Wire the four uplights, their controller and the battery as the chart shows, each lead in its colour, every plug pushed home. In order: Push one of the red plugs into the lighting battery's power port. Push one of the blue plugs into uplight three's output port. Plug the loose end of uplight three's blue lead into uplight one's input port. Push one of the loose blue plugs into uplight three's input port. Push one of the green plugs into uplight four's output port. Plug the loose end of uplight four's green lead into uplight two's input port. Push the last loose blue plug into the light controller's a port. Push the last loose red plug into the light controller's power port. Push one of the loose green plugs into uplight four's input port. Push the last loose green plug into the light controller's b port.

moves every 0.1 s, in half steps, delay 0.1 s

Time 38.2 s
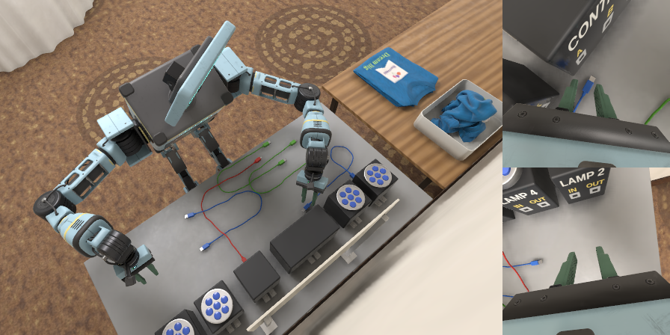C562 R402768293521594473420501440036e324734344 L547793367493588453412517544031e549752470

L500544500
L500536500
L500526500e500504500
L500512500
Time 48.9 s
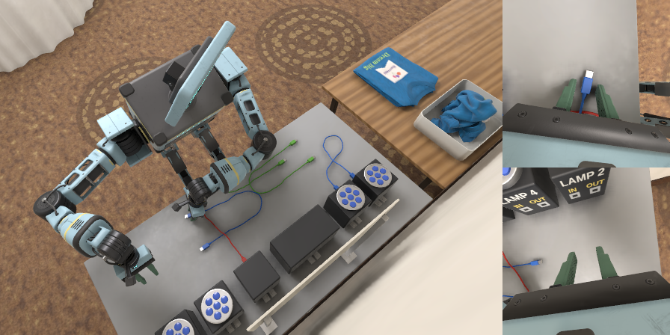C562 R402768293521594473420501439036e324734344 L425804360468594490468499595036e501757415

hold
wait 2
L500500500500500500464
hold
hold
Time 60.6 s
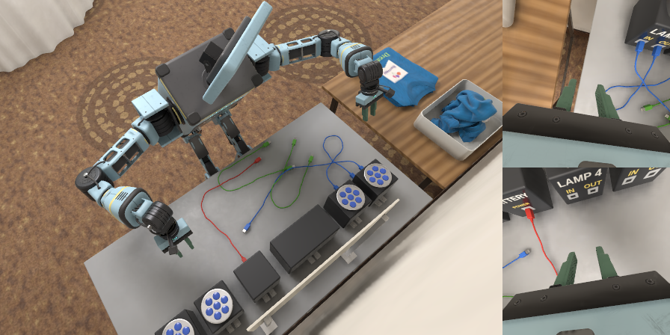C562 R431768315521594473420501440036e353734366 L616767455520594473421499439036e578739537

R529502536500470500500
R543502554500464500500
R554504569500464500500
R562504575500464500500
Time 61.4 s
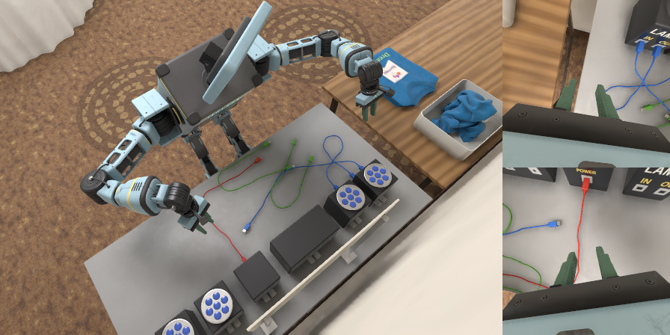C562 R450769339531594484454500411036e359733362 L616767455520594473421500439036e578739537

R563504577501466498500
R563504577500466500500
R563506580500464500500
R563506580500464500500e565492480
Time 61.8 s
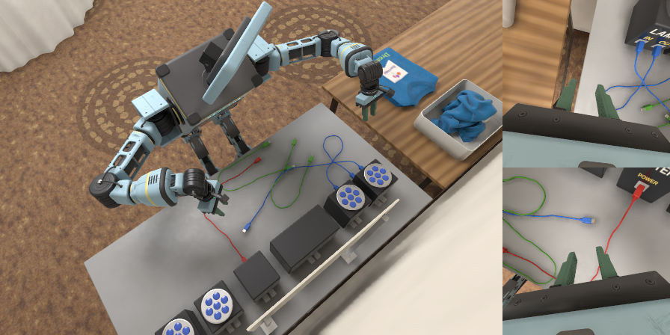C562 R464770356534594493480500402036e370732358 L616767455520594473421500439036e578739537

R562506578500464500500e570490484
R562506578500466500500e573492487
R563508580503466500500e579496489
R563508577501466498500e580500493
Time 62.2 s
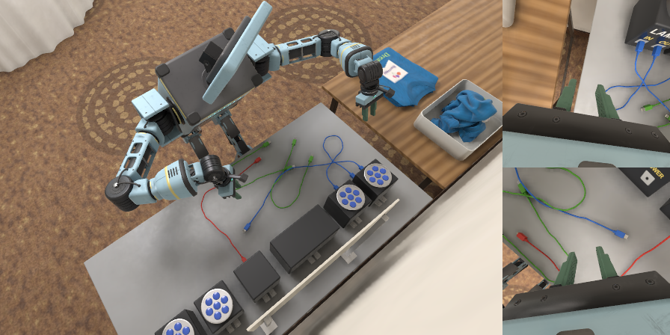C562 R478771374534594502507499400036e385730354 L616767455520594473421500439036e578739537

R563508577500464500500e585500497
R562506578500464500500e588500503
R562508578501466498500e588502509
R562510578501466498500e587504513
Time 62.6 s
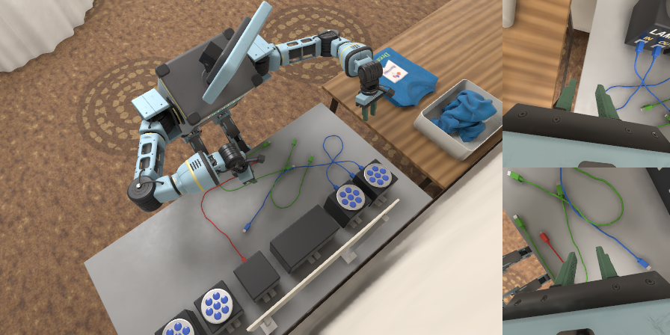C562 R492773391532594511534500406036e404730354 L616767455520594473421500439036e578739537

R563510577500466500500e592506520
R563510577498466499500e594508527
R562512578498464499500e591508532
R560514577500464500500e589510538
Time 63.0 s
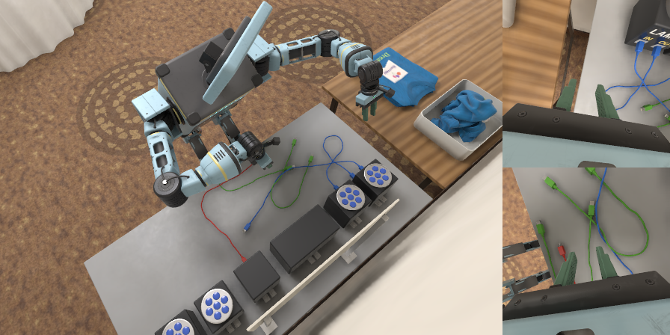C562 R506775408528594519557500418036e425731358 L616767455520594473421500439036e578739537

R563514577501466498500e586512544
R562518578501466498500e584514550
R562520578500466500500e583514557
R560522574498466499500e575514560
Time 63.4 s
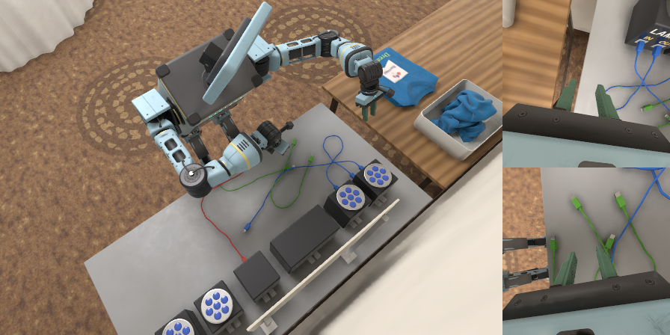C562 R520779426521594526577500437036e445734368 L616767455520594473421500439036e578739537

R559526573500466497500e569520564
R554532569501466498500e562524565
R546538559500468500500
R531536538498476499500
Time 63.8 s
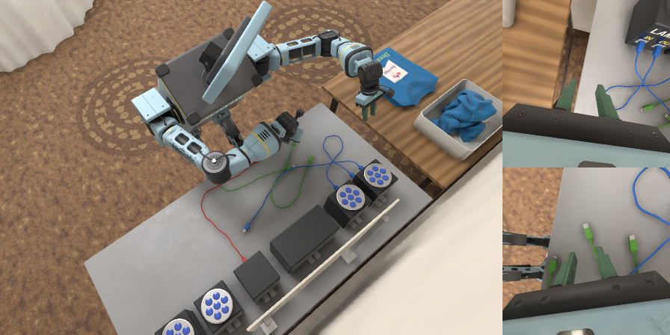C562 R533785442514594531591500460036e461738382 L616767455520594473421500439036e578739537

R517530517500486497500
R506518505
R502506501500500500500
hold
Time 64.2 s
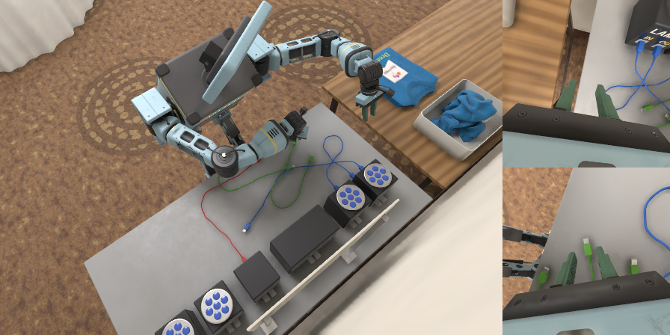C562 R538791448510594533596499471036e466742389 L616767455520594473421500439036e578739537

hold
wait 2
R498500499
hold
R500500497
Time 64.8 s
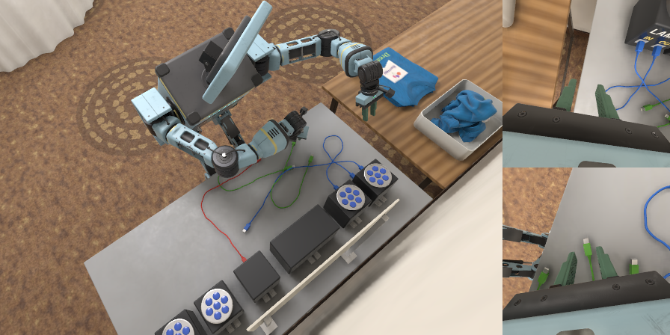C562 R537791448510594532596500471036e466742389 L616767455520594473421499439036e578739537

hold
hold
hold
R500516503500502500500
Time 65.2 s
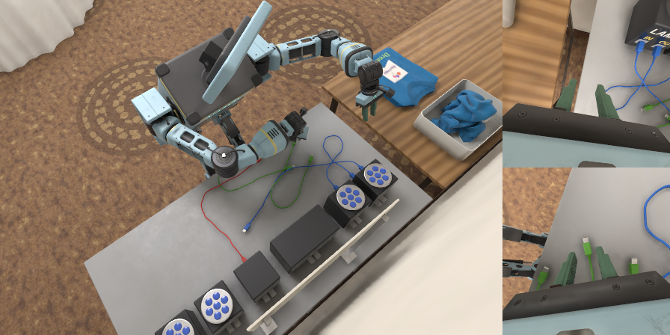C562 R537791447510594532596500471036e466742389 L616767455520594473421500439036e578739537

R502534504
R502546504500504500500
R502546501
R499538502
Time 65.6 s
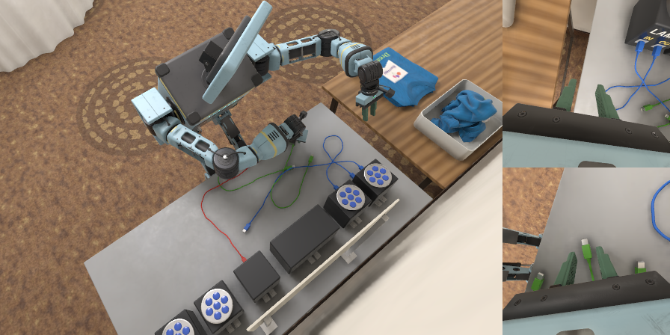C562 R538799448511594532595500469036e466746389 L616767455520594473421500439036e578739537

R500526500
R500512500e498504499
Re501494498
hold
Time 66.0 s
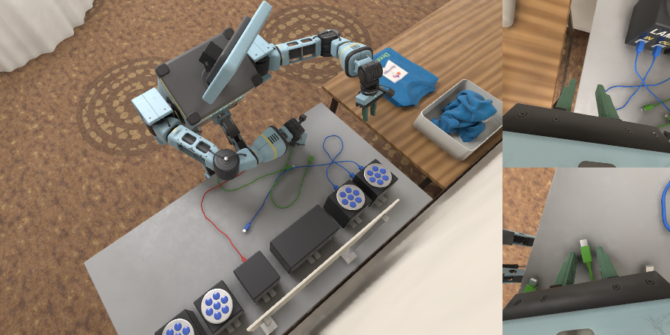C562 R538804448511594532595500469036e466749390 L616767455520594473421500439036e578739537

R500500500
R500500500502500501464
hold
hold
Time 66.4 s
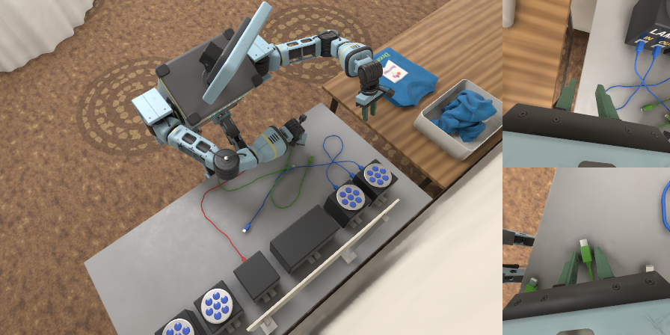C562 R538804448511594533595500469022e466749390 L616767455520594473421499439036e578739537

hold
R498498499
R494482492500504500500
R486462480500512500500
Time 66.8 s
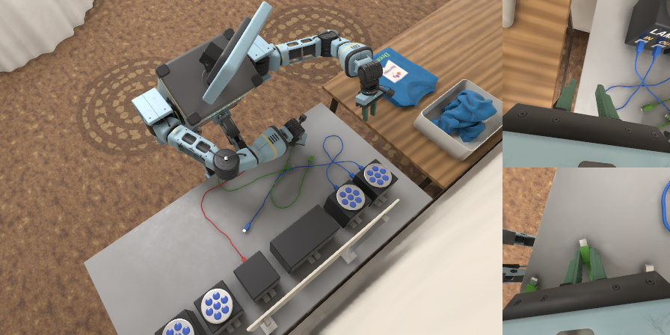C562 R537803448511594533595500468015e466749389 L616767455520594473421499439036e578739537

R470454458500522500500
R455454436501530498500
R445460423501532498500e429468424
R441468419502534501500e423470430
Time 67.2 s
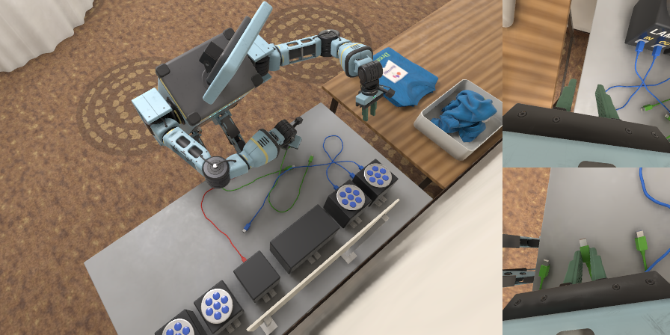C562 R530793437518594530587499451015e458744379 L616767455520594473421499439036e578739537

R439478417500534503500e424480438
R439482415499534502500e415484442
R439484415500534500500e410484448
R439484415502534501500
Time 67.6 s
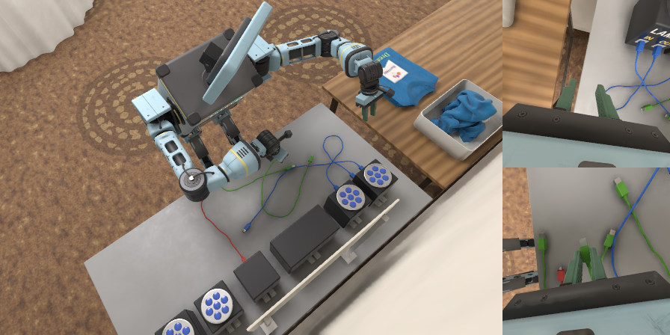C562 R516788418525594525572499430015e440739365 L616767455520594473421499439036e578739537

R438490416502534501500
R439490415500534500500
R438492413499534502500
R439494415500532503500e410492482
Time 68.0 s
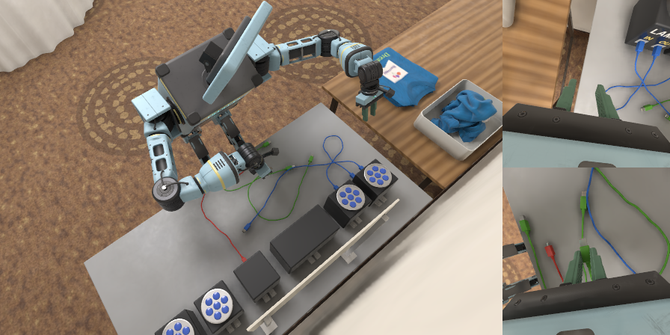C562 R503786399531593518551500414015e419737356 L616767455520594473421499439036e578739537

R439496415500534500500e407490488
R441498416500534500500e410498493
R439498415500534500500e418502500
R439498415499534502500e422500504
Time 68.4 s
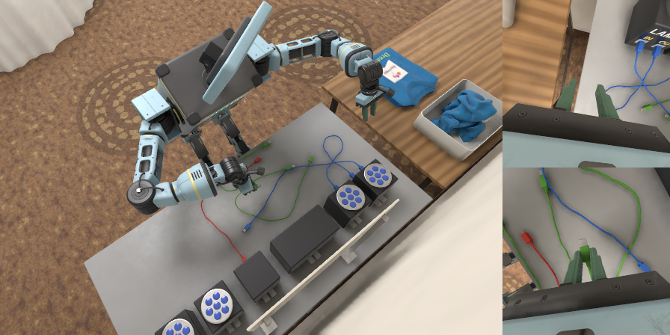C562 R489785381534593510527500404015e399736353 L616767455520594473421499439036e578739537

R439498412499534502500e424498508
R441500413500534500500e428498512
R441502413500534500500
R438504413500534500500
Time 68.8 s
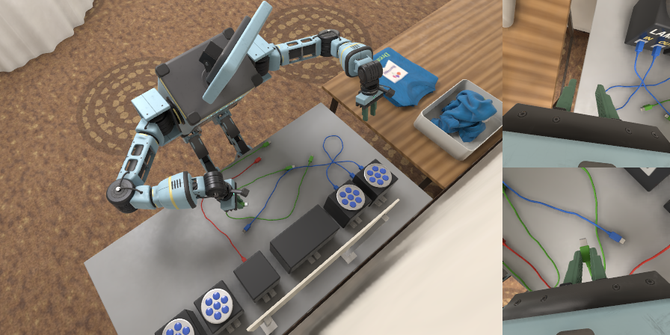C562 R476784361536593500501500400015e381736355 L616767455520594473421499439036e578739537

R439506415499534502500
R441504413499534502500
R441504413500534500500
R442506412500536500500
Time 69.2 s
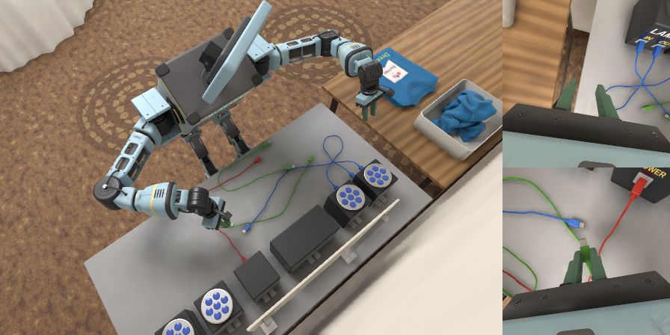C562 R462785342534594491475500403015e368737358 L616767455520594473421499439036e578739537

R443508413500534500500e471498512
R443510413499534502500e478498510
R443510413499534502500e482502508
R442512412499534502500e490502505
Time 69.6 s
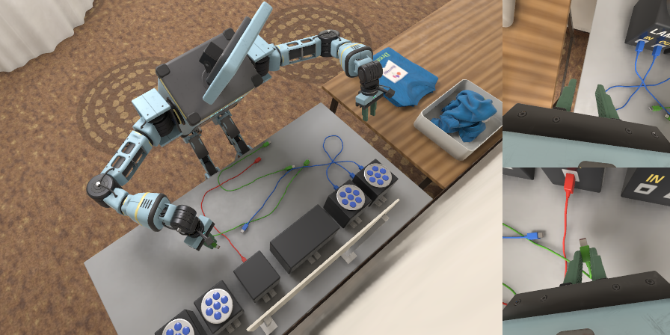C562 R450787322531594483450501413015e361738361 L616767455520594473421499439036e578739537

R445516411500534500500e496504502
R450518411500534500500e504504498
R459520413497534500500e514506493
R472522420497532500500e528506487
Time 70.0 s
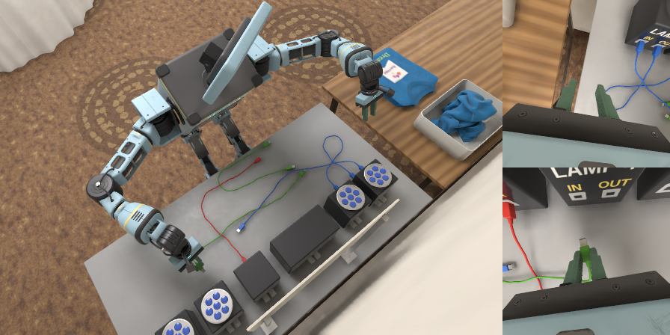C562 R438791303525594476429501429015e361739361 L616767455520594473421499439036e578739537

R490520438499522502500
R507512458
R510504480
hold
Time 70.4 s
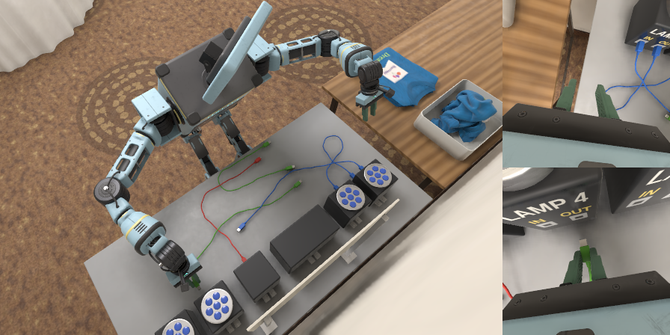C562 R436794290522594472421501439015e367740358 L616767455520594473421500439036e578739537

R500500500
hold
R501500498500502500500
R509496487
R518492473
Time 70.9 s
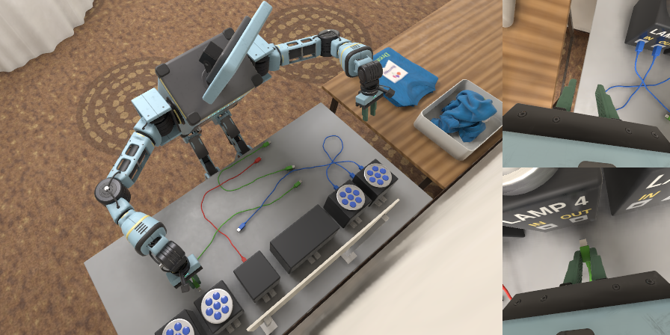C562 R436794290522594472420500440015e368740358 L616767455520594473421500439036e578739537

R518496473
R516500479
R510500485
R505502491
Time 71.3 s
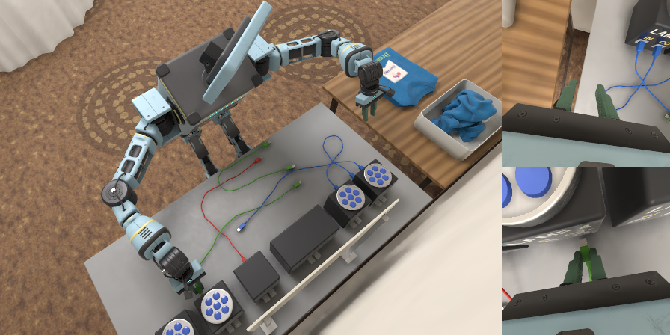C562 R440794285521594472420500440015e375740356 L616767455520594473421500439036e578739537

R504504493
R504504493
R507502492
R508502488
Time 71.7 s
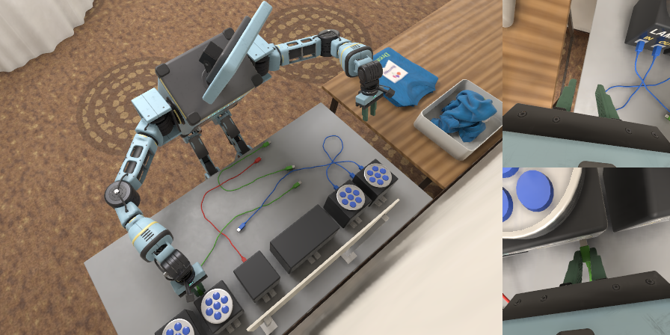C562 R441794283522593472420500440015e377741355 L616767455520594473421500439036e578739537

R514502481
R517502475
R514502478
hold
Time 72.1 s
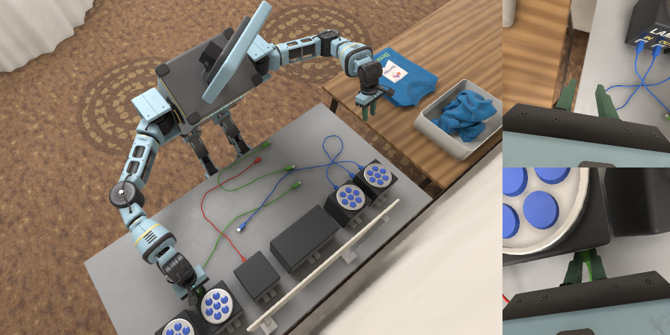C562 R443794281521594474420501440015e382741354 L616767455520594473421499439036e578739537

hold
hold
R504502493
R497502500
R499502502
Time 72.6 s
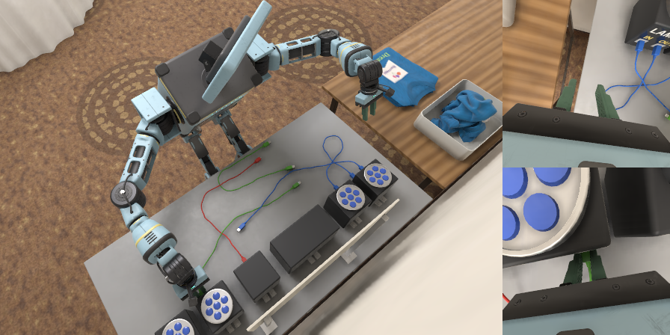C562 R443794281521594473420501440015e382741354 L616767455520594473421499439036e578739537

hold
hold
hold
R499500502500500500521
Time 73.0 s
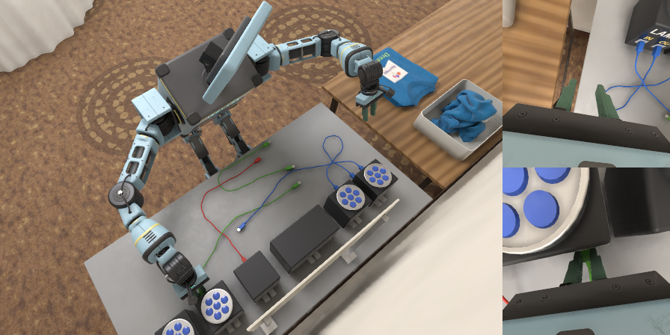C562 R443794281522593472420500440015e380741355 L616767455520594473421499439036e578739537

hold
hold
hold
R500498500
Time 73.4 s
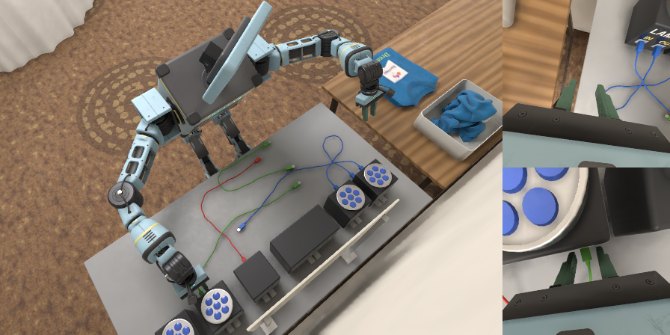C562 R443794281522593472420500440036e380741355 L616767455520594473421499439036e578739537

R498480506e496484499
R498458514500498500500
R509446538500490500500
R525448559500480500500
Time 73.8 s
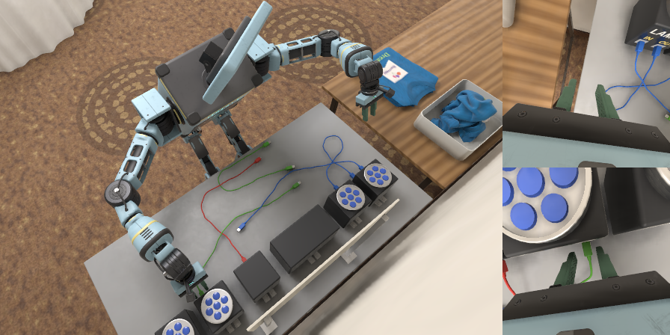C562 R443788284522593472421500439036e378738355 L616767455520594473421499439036e578739537

R540458573500474500500
R553472579503470500500
R562480581503468500500e503488500
R563486580500470500500
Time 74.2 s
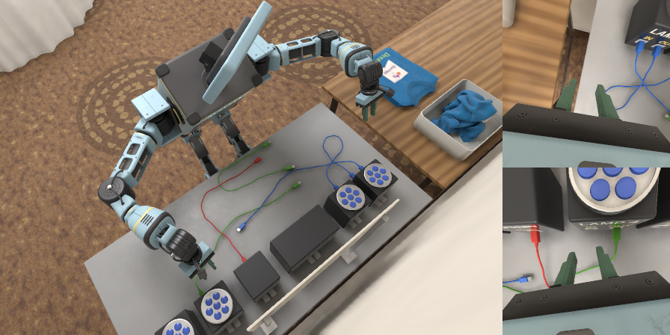C562 R452779300527593477435500424036e374736356 L616767455520594473421499439036e578739537

R565490581500470500500
R565494578502470501500
R567496578502470501500
R569496576501470498500e536494492
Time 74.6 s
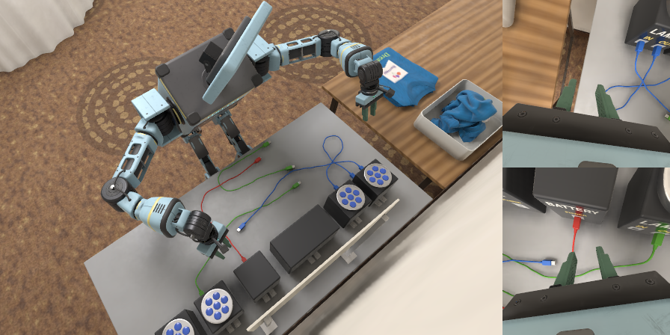C562 R467777318531594484454500411036e377735355 L616767455520594473421500439036e578739537

R569498576501470498500e541488493
R569500576500470500500
R569502576500470500500
R570504575500470500500
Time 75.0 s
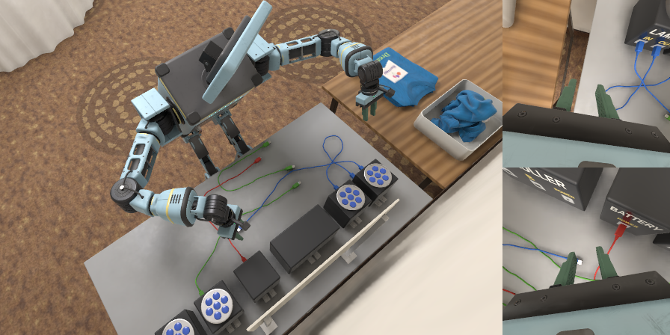C562 R482777335534594491476500403036e386733354 L616767455520594473421500439036e578739537

R570502575500472500500
R570504575500472500500e562498499
R570504575501470498500e570496503
R568504574503470500500e567500506
